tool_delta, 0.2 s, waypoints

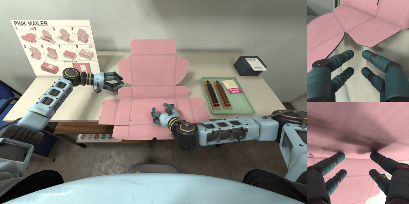R 36 491 278, -34 57 75, -91 0 -41, 43, tips 19 -30 131, 19 30 131, -19 30 131, -19 -30 131. L -185 467 442, 88 42 24, -37 91 -20, 13, tips 18 15 131, 19 -15 131, -19 -15 131, -19 15 131. Base. Head 0 56. Camera 1281, 0 83 56, 100 0 0

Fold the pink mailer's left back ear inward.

R507500506501501501508t502498500i500506501m500500500r500500500 L556520501482496509499t500499500i500499500m500500500r500500500 B500500500
